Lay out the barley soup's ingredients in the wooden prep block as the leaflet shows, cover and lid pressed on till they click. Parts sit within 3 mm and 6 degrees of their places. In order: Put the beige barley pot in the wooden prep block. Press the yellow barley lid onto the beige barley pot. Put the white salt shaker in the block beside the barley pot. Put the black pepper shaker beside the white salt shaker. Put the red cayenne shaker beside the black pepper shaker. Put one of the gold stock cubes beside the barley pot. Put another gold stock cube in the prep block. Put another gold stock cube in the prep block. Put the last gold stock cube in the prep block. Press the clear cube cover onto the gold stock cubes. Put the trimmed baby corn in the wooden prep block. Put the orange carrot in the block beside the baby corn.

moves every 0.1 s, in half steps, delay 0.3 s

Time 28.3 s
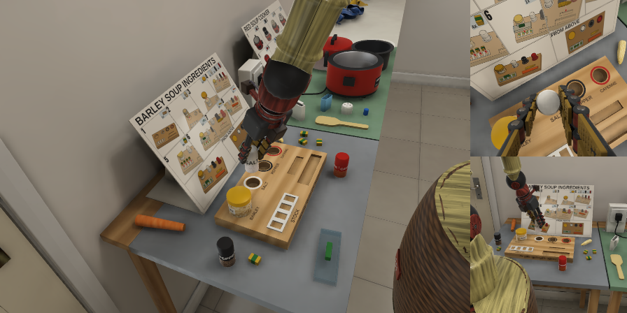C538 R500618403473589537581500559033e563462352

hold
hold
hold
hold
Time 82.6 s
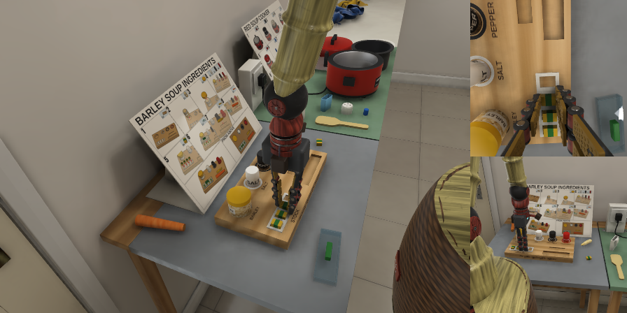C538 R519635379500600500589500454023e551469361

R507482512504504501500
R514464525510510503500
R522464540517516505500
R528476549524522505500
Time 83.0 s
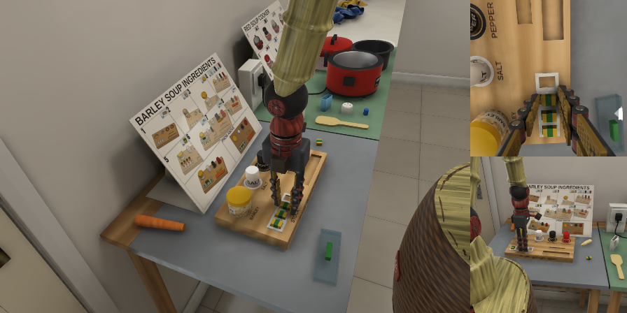C538 R519635379500600500589500454032e551469361

R529488552526524505500
R524490555526524505500
R525490557527526506512
R530490563531530507500
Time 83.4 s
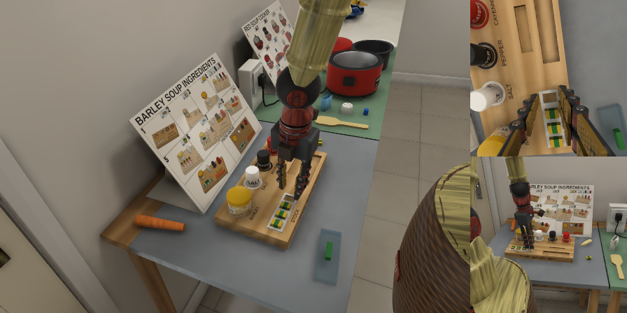C538 R524630388498599513582509444032e557464359

R533490566533532509500
R535492568533536509500
R544494585526546510500
R555496607517558513500
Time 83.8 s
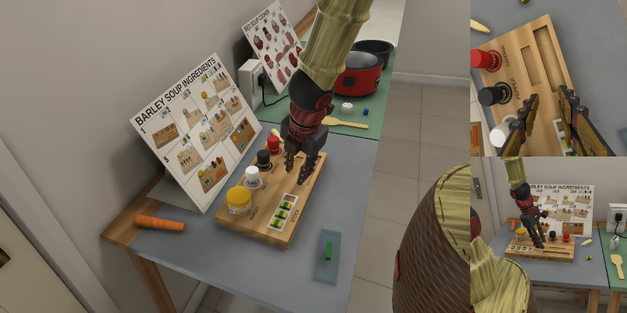C538 R529628400497595531569524432034e566467355

R555496607499558516500e524518548
R550498589483550516500
R544500573475542516500e509494577
R537500567473536515500
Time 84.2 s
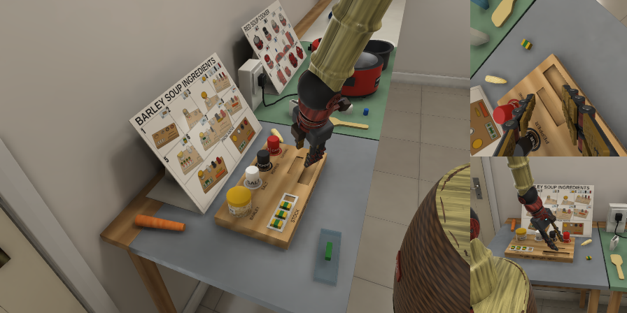C538 R539628418504589545540540417044e574473355

R533500559471532513500
R530502554471528508500
R528502554471528508500
R528502554473526509500
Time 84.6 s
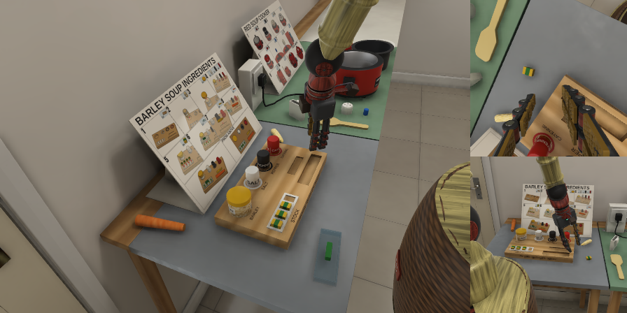C538 R547628434503596526510526404044e577472371

R528506554476524506500
R522506540482518503500
R512502518
hold
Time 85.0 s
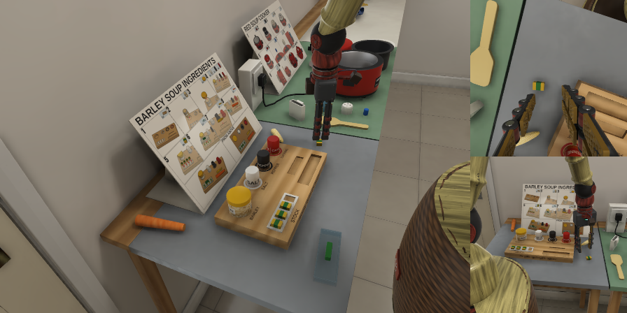C538 R554629446500600505490505401044e580473388

hold
hold
hold
R501514502500502500500
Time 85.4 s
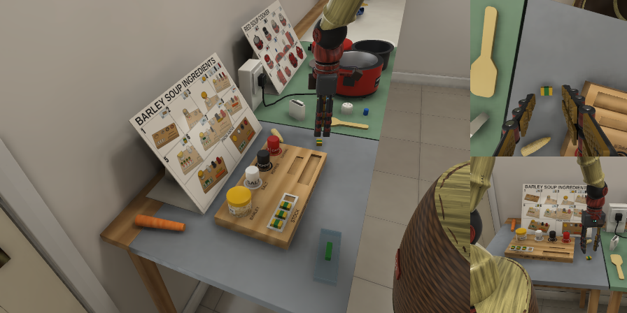C538 R556630450500600499484499401044e582477394

R501532504500504500500
R501544504500504500500
R499546502502504501492
R500538500
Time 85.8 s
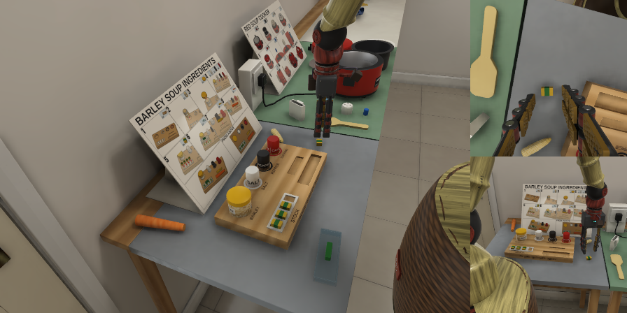C538 R556632450500600499484499401044e582478395

R501526496502500501469
R502508499
R503500497500500500500
hold
